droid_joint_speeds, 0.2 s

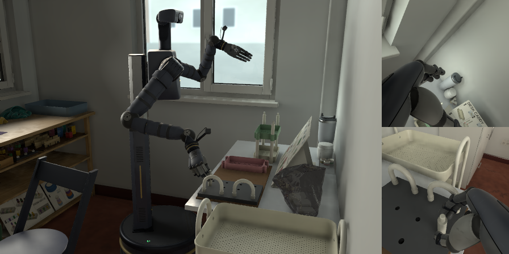R joints -45 12 34 117 -11 -54 111, 217 -567 72, 52 -15 -84, -28 -96 0, 30, tips 15 24 124, 24 69 126, 6 70 125, -10 40 66, -22 39 60. L joints 63 39 -25 125 54 -87 121, 539 115 584, 38 -86 -33, -85 -47 25, 96, tips 15 12 123, 21 -106 124, 4 -106 125, -13 -107 122, -28 -104 102. Torso joints 765. Base. Camera -30 -2039 690, 11 96 -25, 99 -11 0

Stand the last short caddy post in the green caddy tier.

[0.00, 0.00, 0.00, 0.00, 0.00, 0.00, 0.00, 0.75, -0.001, 0.024, 0.000, -0.005, -0.015, -0.003, -0.002, -0.012, -0.001, 0.000, 0.000, 0.000, 0.000, 0.000, 0.000, 0.00, 0.00, -0.01, 0.00, 0.00, 0.00, 0.00, 0.00, 0.000, 0.000, 0.000, 0.000, 0.000, 0.000, 0.000, 0.000, 0.000, 0.000, 0.000, 0.000, 0.000, 0.000, 0.000, 0.000, 0.000, 0.000, 0.00]
